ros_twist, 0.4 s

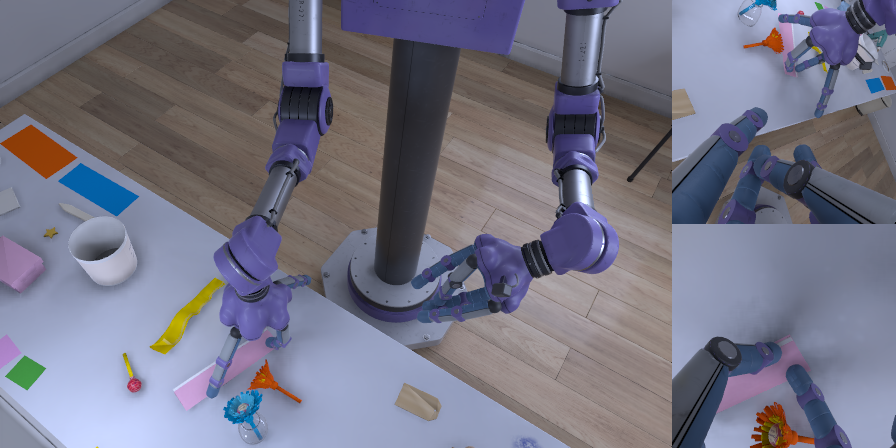R 639 -190 759, 0 0 -100, 33 94 0, 15, tips 0 -17 179, 146 0 158, 0 17 179, -146 0 158. L 559 109 914, 26 -81 -53, 17 -50 85, 0, tips 0 -27 161, 32 -5 190, -1 -36 190, -32 -3 190. Camera 1083 86 1770, -59 -16 -79, -26 97 -1

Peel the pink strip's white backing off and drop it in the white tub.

right_twist: {linear: {x: -0.028, y: 0.015, z: 0.001}, angular: {x: -0.01, y: 0.00, z: -0.21}}
right_gripper: {position: 0.015}
right_thumb: {thumb_x: 0.000, thumb_y: 0.000, thumb_z: -0.003}
right_index: {index_x: 0.000, index_y: 0.000, index_z: 0.000}
right_middle: {middle_x: 0.000, middle_y: 0.000, middle_z: 0.000}
right_ring: {ring_x: 0.000, ring_y: 0.000, ring_z: 0.000}
left_twist: {linear: {x: 0.000, y: 0.000, z: 0.000}, angular: {x: 0.00, y: 0.00, z: 0.00}}
left_gripper: {position: 0.000}
left_thumb: {thumb_x: 0.000, thumb_y: 0.000, thumb_z: 0.000}
left_index: {index_x: 0.000, index_y: 0.000, index_z: 0.000}
left_middle: {middle_x: 0.000, middle_y: 0.000, middle_z: 0.000}
left_ring: {ring_x: 0.000, ring_y: 0.000, ring_z: 0.000}
